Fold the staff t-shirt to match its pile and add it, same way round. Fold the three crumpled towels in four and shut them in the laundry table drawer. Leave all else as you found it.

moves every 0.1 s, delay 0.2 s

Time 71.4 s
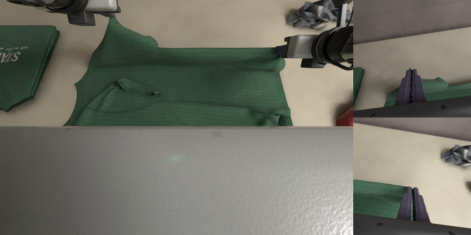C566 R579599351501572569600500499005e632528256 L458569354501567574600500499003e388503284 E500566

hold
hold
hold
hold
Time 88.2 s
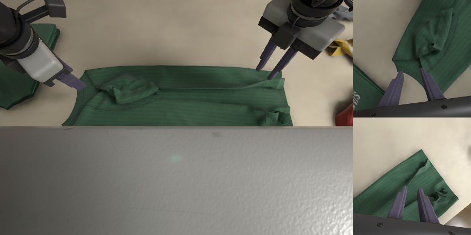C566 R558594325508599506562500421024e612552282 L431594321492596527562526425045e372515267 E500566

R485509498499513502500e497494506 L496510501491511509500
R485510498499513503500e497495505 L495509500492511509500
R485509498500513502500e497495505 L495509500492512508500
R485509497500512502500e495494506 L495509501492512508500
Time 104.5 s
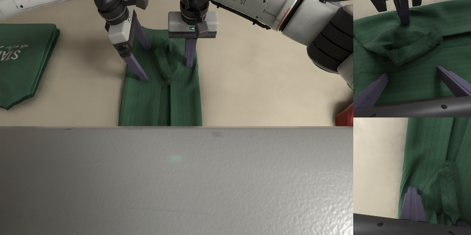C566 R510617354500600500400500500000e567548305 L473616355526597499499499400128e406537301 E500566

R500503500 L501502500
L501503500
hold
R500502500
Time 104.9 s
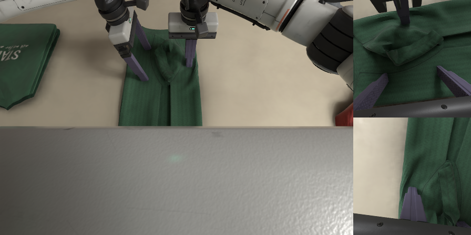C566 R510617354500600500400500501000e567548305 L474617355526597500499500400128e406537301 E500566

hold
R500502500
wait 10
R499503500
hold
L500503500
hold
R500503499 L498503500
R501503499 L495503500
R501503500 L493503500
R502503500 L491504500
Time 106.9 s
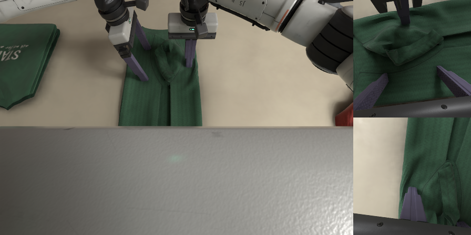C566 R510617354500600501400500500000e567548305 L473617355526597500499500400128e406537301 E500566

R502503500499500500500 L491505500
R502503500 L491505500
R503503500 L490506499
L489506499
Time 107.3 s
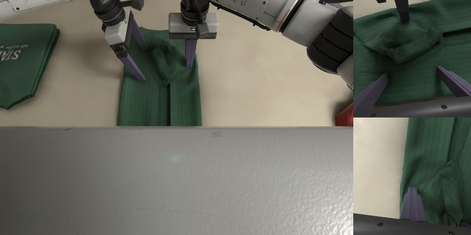C566 R510617354499600500400499500000e567548305 L470617355527596500499500400128e404538300 E500566

R503504500 L489506499
R504504500 L489507499
R504503500 L488507500
R504503500 L487507500
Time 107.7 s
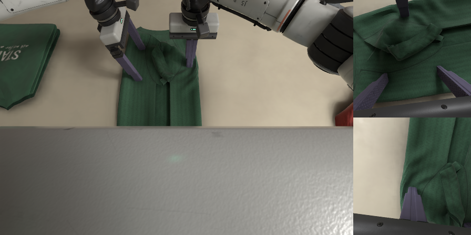C566 R511618354499600500400499500000e568548305 L468617355527596500499500400128e402538299 E500566

R504504500 L487508499
R504504500 L488508499
L487508499
R504504501 L486508499
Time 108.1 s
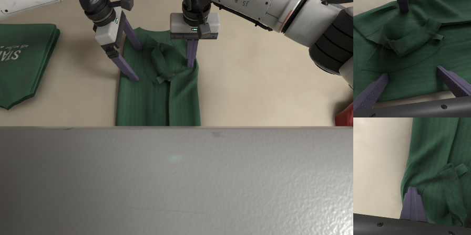C566 R511618354499600500400499500000e568548305 L465617355528596500499500400128e400538298 E500566

R504504501 L488508500
hold
L493508499
hold
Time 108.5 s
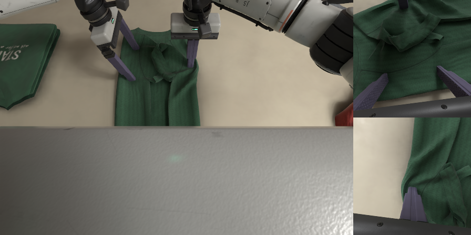C566 R512618354499600500400499500000e568548305 L463617356528596500499500400128e399538297 E500566

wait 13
R504504501 L491508499
L489508499
R504504501 L488508499499499503500
R504504501500501498500 L488508499
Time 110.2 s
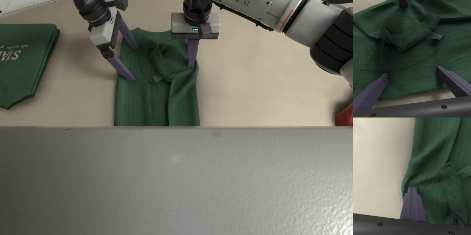C566 R512618354499600500400499500000e569548305 L462617356528596500499500400128e398538297 E500566

L488507499499500503500
R504504501 L487507499
R504502501 L489506499
R504500501 L490504499
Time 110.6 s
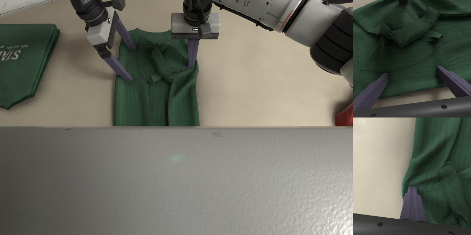C566 R512618354500600500400500501000e569548305 L459617355526596500499500400128e398538297 E500566

R503498501 L491502499
R501496502 L491500500499500502500
R499492505 L494495504500504504500
R498488509 L498489507500509505500
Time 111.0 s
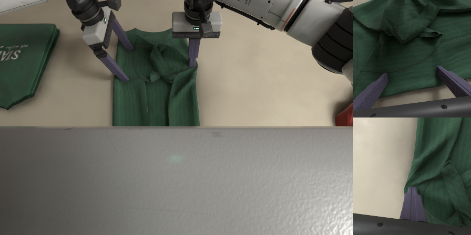C566 R513616354501600500400501501000e569548304 L456616355525597499499499400128e396537295 E500566

R498486511 L500486509500511505500
R498485511 L500486509501512505500
R498485511 L500486509501512506500
R499487510 L500487508501510505500
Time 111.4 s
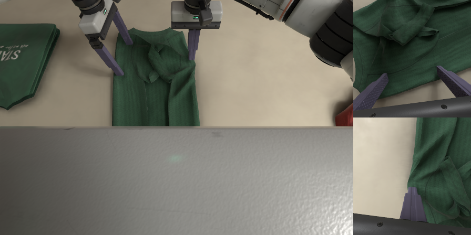C566 R512610358501600500400501501000e565544306 L456611358517598496484499401128e402534299 E500566

R499492507 L501492505500506503500
R499498502
hold
hold
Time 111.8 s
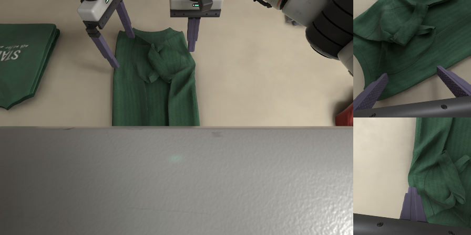C566 R512607361501600500400501501000e562541306 L456607360512599495474498403128e407532301 E500566

hold
hold
L500501500
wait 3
R498498506502500500532 L502496506503508501497
R497495511503499501500 L503492511506515502500e506492503
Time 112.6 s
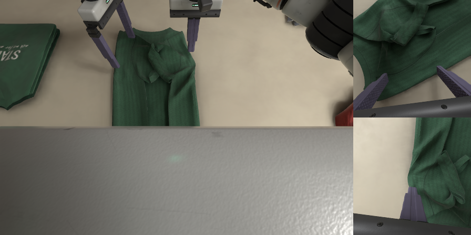C566 R512607361501600500400501501000e563541306 L456608360512599495474499403128e407532301 E500566

R498495513504499501500 L502493513506517503500
R499497513505500500500 L499497514505517503500
R499499513504500500500 L499499513505517504497
R499498513504500500500 L498498513505516504500
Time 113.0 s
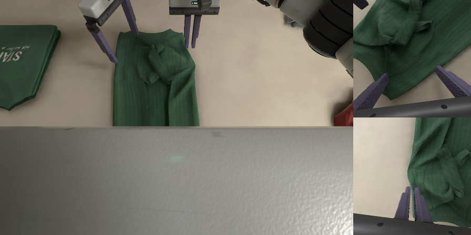C566 R511606366500600506400500500031e561541307 L456606366508600501451505413125e410531303 E500566

R500498513504500500500 L499498513505516504497
R500498513504500500500 L498498514505516504500
R499499513505500500500 L499499513505517504497
R499499513505500500500 L499499513506517504500
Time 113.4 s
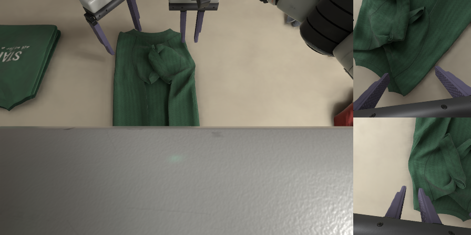C566 R511605372500599511400500500032e559539307 L456605372503600507431507428119e413531304 E500566

R500498513504500500500 L499498513506516503497
R499497513504500500500 L499498514505516503500
R499498513504500500500 L499498514505516504497
R499498513505500500500 L499498513505517504500e502496502
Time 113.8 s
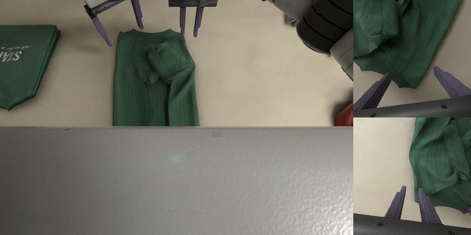C566 R511605378500598518400500500032e557539307 L455605378500599515414508449113e415531305 E500566

R500498513505500500500 L499498513505517504497
R500497513504500500500 L499497514505516504500
R499497513504500500500 L499498514505516504497
R499498513504500500500 L500498513506516503500
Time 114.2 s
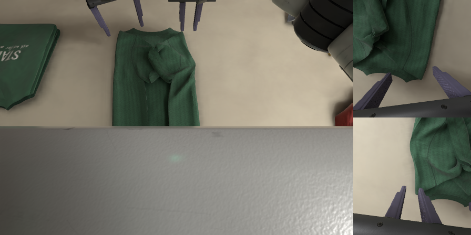C566 R510603383500597524400500500032e556538307 L455603383499598521405505470107e416529305 E500566

R499498513504500500500 L500498513506516503497
R499498512504500500500 L500498512505515504500
R499499507503500500500 L500499508503510503497
hold
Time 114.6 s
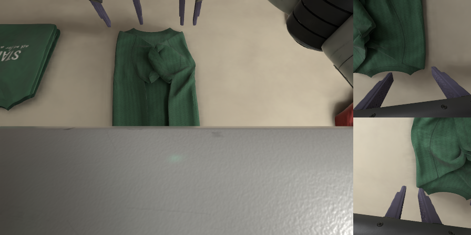C566 R510602389500595530400500500032e552537307 L455602389500595530400501498101e416530305 E500566

L500500500500500500497
hold
L500500500500499499497
hold
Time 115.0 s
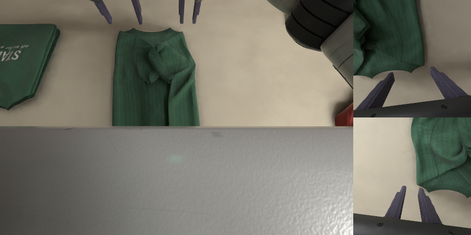C566 R510602390500595531400500500032e552537307 L455602390500595531400500501095e416530305 E500566

L500500500500500500497
L500500500
L500500500500500500497
hold
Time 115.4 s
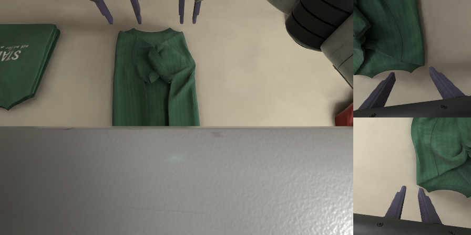C566 R510602390500595531400500500032e552537307 L455602390500595531400500501089e416530305 E500566

L500500500500500500497
hold
L500500500500500500497
hold
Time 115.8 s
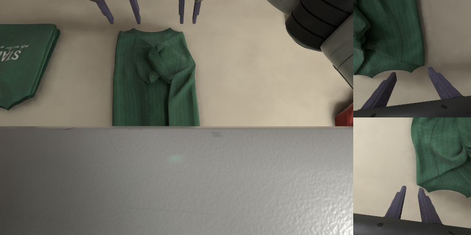C566 R510602390500595531400500500032e552537307 L455602390500595531400500501083e416530305 E500566

L500500500500500500497
hold
L500500500500500500497
hold
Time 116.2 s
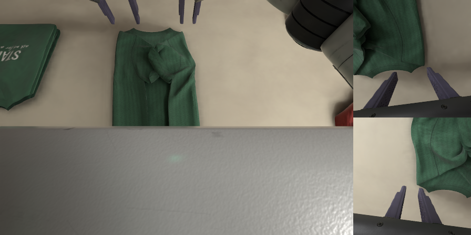C566 R510602390500595531400500500032e552537307 L455602390500595531400500501077e416530305 E500566

L500500500500500500497
hold
L499500500500500500497
hold
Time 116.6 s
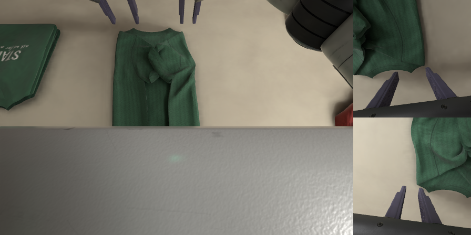C566 R510602390500595531400500500032e552537307 L455602390500595531400500501071e416530305 E500566

L500500500500500500497
hold
L500500500500500500497
L500500500
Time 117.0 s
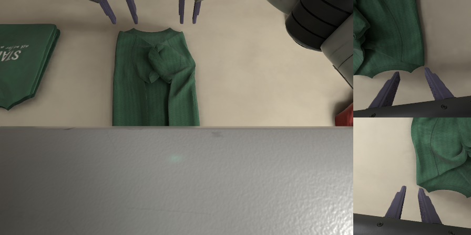C566 R510602390500595531400500500032e552537307 L455602390500595531400500501065e416530305 E500566

L500500500500500500497
hold
L500500500500500500497
hold
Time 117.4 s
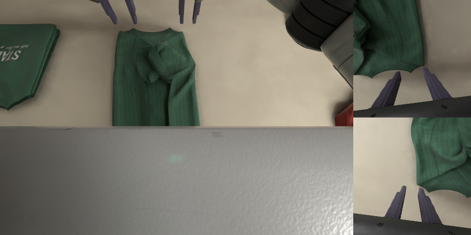C566 R510602390500595531400500500032e552537307 L455602390500595531400500501059e416530305 E500566

L500500500500500500497
R499501501501500500503 L500501500
R492506502503497500500 L498506502501502500500
R485512503505494501500 L496511504503504500500
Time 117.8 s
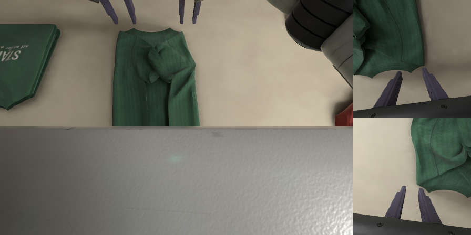C566 R510602390500595531400500500032e552537307 L455602390500595531400500501053e416530305 E500566

R482514503507492501500 L495513504503504500500
R482512503507492501500 L496513503503504499500
R482512503507493501500 L497513504503504499497
R484513503507493501500 L496513504503504500500e495504497
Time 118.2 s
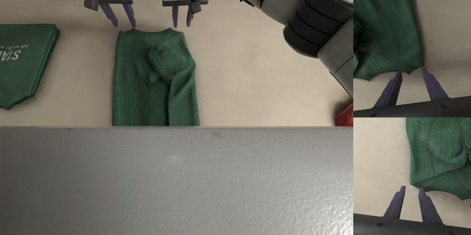C566 R503607391495592540401500489035e553541306 L453607391503594535400500507053e413533304 E500566

R490512502 L498513502
R498511502501499500500 L500511501500501500497
R500511502 L500511501
R499511501 L500510501500500500497
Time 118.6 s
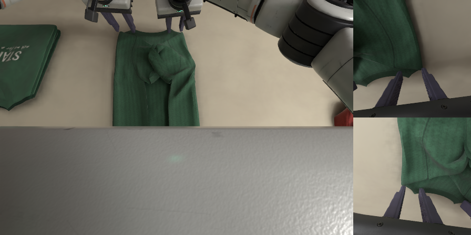C566 R498613392492589545401500483035e552545305 L452613393504593537401500510047e413536304 E500566

L500506500
R500501500 L500502500500500500497
hold
L500500500500500500497
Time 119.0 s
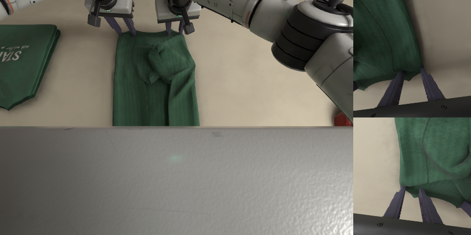C566 R498616392492589545401500483035e551546305 L452616393504593537401500510041e414537304 E500566

hold
L499499500500500500497
L500500500
R500502501 L500501500500500500497
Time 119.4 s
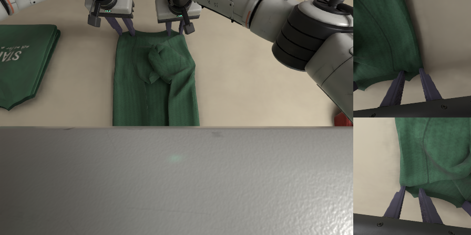C566 R498616392492589545401500483035e551546305 L452616393504593537401500511035e414537304 E500566

R500503502 L500503501
R500504502 L500503502
R499504501 L501503501
R499504501500500500497 L501503501
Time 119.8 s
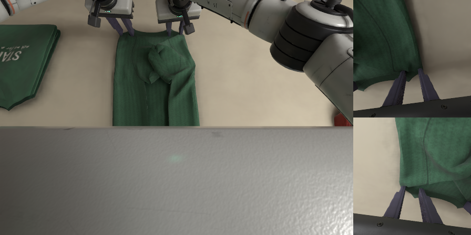C566 R498617393492589545401500483035e550547305 L452617393504593537401500511032e414538304 E500566

R499504501500500500509 L500504501
R499504501 L500505501
R500504501 L500505501
hold
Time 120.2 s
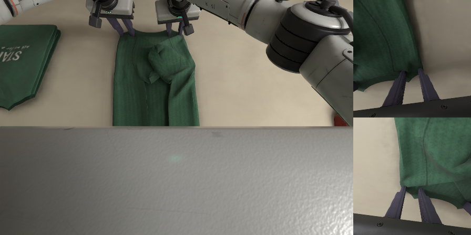C566 R498617394493589545401500483032e548547305 L452617394504593537401500510032e415539304 E500566

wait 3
R500504501499500500497 L500505501500500499497
hold
R500505501
R500505501500500501500
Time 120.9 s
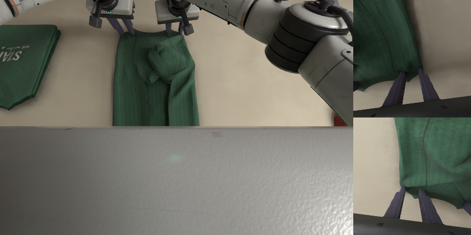C566 R498617394493589545401501483034e547547305 L452617394504593537401500510032e415539304 E500566

R500504500500500501497
R500505500 L501505500500500500497
R500505500499500500497
R500505500 L501505500499500500497
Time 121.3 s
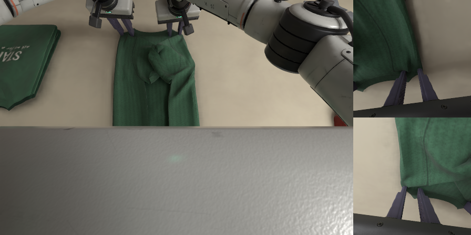C566 R498617394493589546401500483028e548547305 L452617394504593538401500510027e415539304 E500566

R499505500499500501497
L501505500499500499497
R499506500499500501497
L501505500500500499497
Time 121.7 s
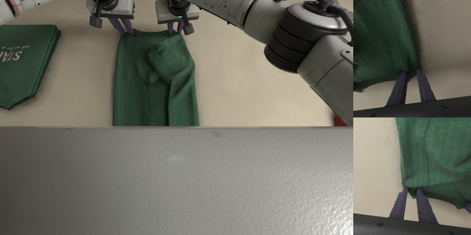C566 R498617394493589545401500483022e548547305 L452617394503593537400500510021e415539304 E500566

R499506500500500500497
L501506500499501500497
R500505499499500501497
L501506500499500499497
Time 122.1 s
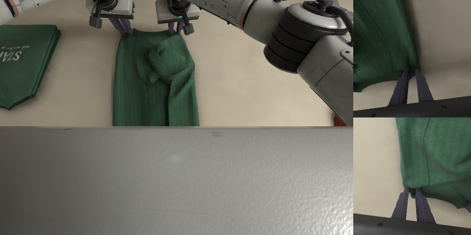C566 R498618395493589546401501484017e548547305 L452617394504593538400500510016e415539305 E500566

R499506500499500500497
R499506500499500500500 L501506499500500499497
R499506499499500500497
L501506500499500500497
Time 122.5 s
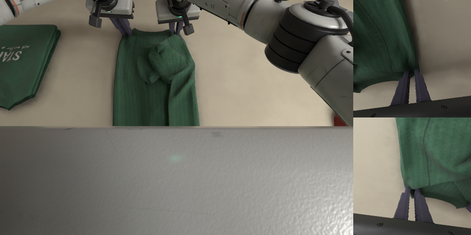C566 R498618395493589546401501484012e547547305 L452617394504593537401500510010e415539304 E500566

R500506499499500501497
L502506499499500500497
hold
R500506500
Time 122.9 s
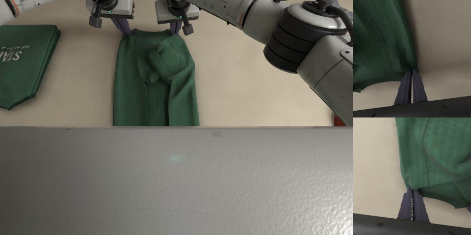C566 R498617395493589546401500483003e548547305 L452617394504593538400500510002e415539305 E500566

hold
hold
L501506500499501499507
R499506500 L502506500
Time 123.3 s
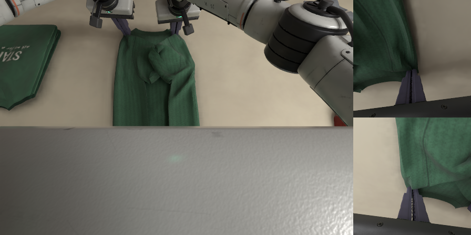C566 R498617395492589546401500484003e548547305 L452617394504593538400500510002e415539305 E500566

R498506499
R497506499 L503507500
hold
R497506500 L503506499
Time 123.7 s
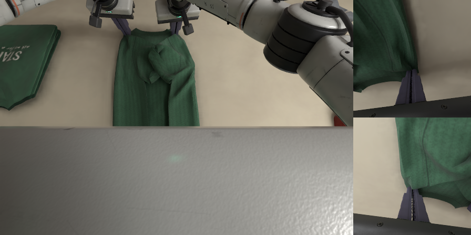C566 R498617395493589546401500484003e547547305 L452617395504593537401500511002e416539305 E500566

R497506500 L503506499
R497506499 L503507500
R497506499 L503507500
L503506499
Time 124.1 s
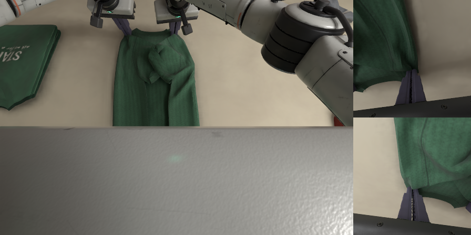C566 R497617395493589546401500484003e546547305 L453617394504593537401500511002e416539305 E500566

R497506499
hold
hold
hold
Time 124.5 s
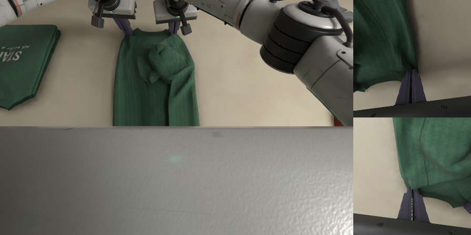C566 R496617395493589546401500484003e545547305 L454617394504593538401500511002e416539305 E500566

R500499498 L502500499501500500500
R501493498 L503494499502500500500
R502488499500501501500 L503489499503500499500
R501484498 L503485499503500499500
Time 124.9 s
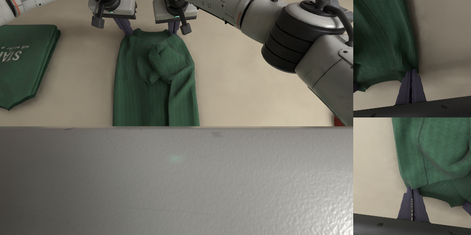C566 R496617394493589545401500483003e546546304 L454617394504592539401500511002e415538304 E500566

R502485498501501500500 L502485499503500500500
R502487498 L502487499503500500500
R502488498 L501488499503501499500
R502487499501500500500 L501487499502501499500
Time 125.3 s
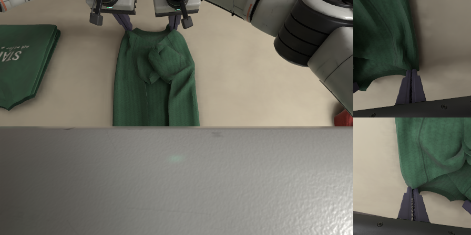C566 R497610393493588546401500485003e552543306 L455610393505590543401500511002e411535303 E500566

R501488499501501500500 L501487499502501500500
R502488499501501500500 L501487499503500500500
R501487499 L502487498503500499500
R502488499501501500500 L502488498503501499500
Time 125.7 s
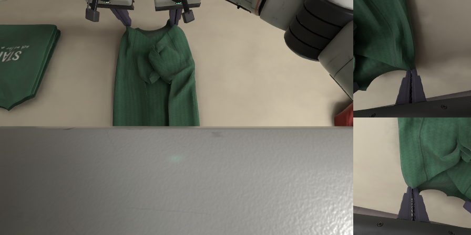C566 R498604392493588548401500486003e555541306 L456604393506588547401500512002e407533302 E500566

R501493499 L501493499
hold
hold
hold
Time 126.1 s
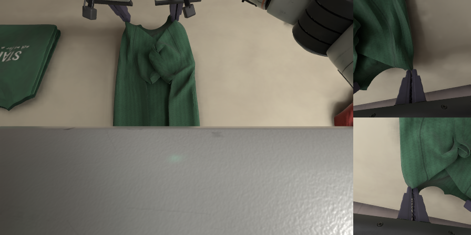C566 R498601392493587548401500487003e556539307 L456601392507587549401501513002e405531301 E500566

hold
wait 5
R502489498502500501500 L499489499502500500500
R504479497504500501500 L499478498503500500500
R506474496504500501500 L499473497503500500500
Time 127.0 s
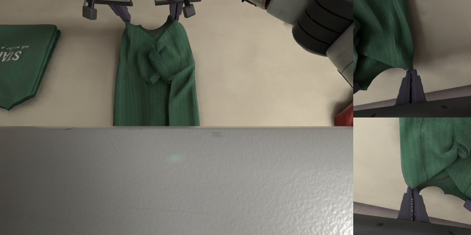C566 R498599391493587549401500487003e558539306 L456599392507586550401501513002e405531300 E500566

R505475496504500500500 L499475496503501500500
R505475497504500500500 L498476497504501500500
R505475497504500500500 L499474497504500500500e492486494
R505475497504500501500 L499474496503500500500
